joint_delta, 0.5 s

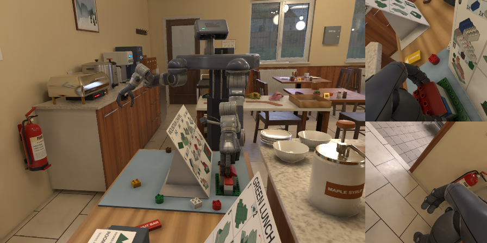R joints 93 83 -69 128 61 -100 69, 358 -396 219, 0 0 -100, 72 -69 0, 42, tips 14 18 124, 23 75 125, 6 75 125, -10 40 66, -21 39 60. L joints 26 30 -7 99 -4 -92 11, 517 383 93, 0 0 -100, -85 -52 0, 57, tips 15 -10 125, 23 -83 125, 6 -83 125, -10 -43 56, -22 -42 51. Torso joints 548. Base. Camera 1291 804 548, -74 -60 -29, -62 78 -3

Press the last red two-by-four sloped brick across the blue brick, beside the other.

R494502498497499499503501t500500500i500500500r500500500l500500500 L500485500487498526501485t503465493i499517498m499518496r500500500l501500500 B500500500
